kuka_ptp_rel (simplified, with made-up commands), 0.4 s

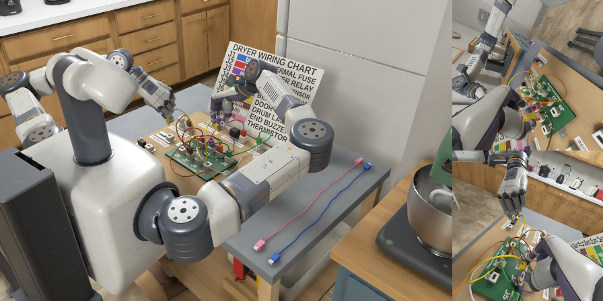R joints 97 17 -86 74 126 -70 -22, 526 64 147, -31 5 -95, 14 99 0, 4, tips 15 33 124, 16 58 126, 6 45 63, -10 43 56, -22 42 51. L joints 101 74 -83 122 116 -60 -59, 455 209 160, 44 -7 -90, 13 99 -1, 4, tips 16 -34 124, 16 -61 125, 7 -45 63, -10 -43 56, -22 -42 51. Torso joints 602. Base. Camera -304 -610 789, 65 50 -57, 60 -80 -2

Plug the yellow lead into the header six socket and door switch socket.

R: PTP_REL {A1 -3.90, A2 -12.32, A3 0.35, A4 -11.33, A5 6.28, A6 -1.33, A7 3.31}
R: GRIP(0.0)
L: PTP_REL {A1 -4.46, A2 11.40, A3 0.39, A4 -5.30, A5 6.29, A6 5.13, A7 -25.92}
L: GRIP(0.0)
L: SET_middle({middle_x 0.1, middle_y 0.1, middle_z 1.3})
L: SET_ring({ring_x 0.1, ring_y 0.1, ring_z 1.8})
L: SET_little({little_x 0.6, little_y 1.0, little_z 1.5})
SET_torso({t1 -1.0})
